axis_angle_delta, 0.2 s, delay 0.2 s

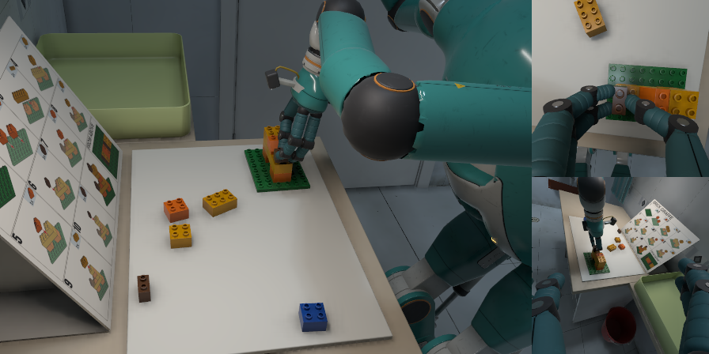R 291 -392 302, 56 73 -38, 81 -40 42, 126, tips 0 -75 146, 12 74 147, -12 74 147. L 422 -100 77, 31 4 -95, -4 -100 -5, 10, tips 0 13 143, 12 -14 145, -12 -14 145. Base. Camera 695 657 586, -25 -78 -58, -96 26 6

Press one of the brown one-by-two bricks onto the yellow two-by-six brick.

right position: 0.0 0.0 0.0
left position: 0.0 0.0 -1.2; rotation: -0.63 -0.78 0.04 0.1; gripper: 0.0; thumb: 0.0 -1.8 -0.8; index: 0.0 1.6 -0.6; middle: 0.0 1.6 -0.6
